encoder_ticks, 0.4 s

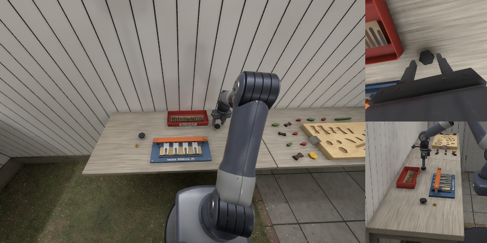R joints 13 46 78 0 56 -20, 550 -110 43, 0 0 -100, 12 -99 0, 54. Torso joints 499. Base. Camera 20 150 673, 66 -2 -75, -4 -100 0
2193,2568,2941,2048,2682,1824,54,499,0,0,2048

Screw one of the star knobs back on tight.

2195,2589,2950,2048,2652,1821,54,499,0,0,2048
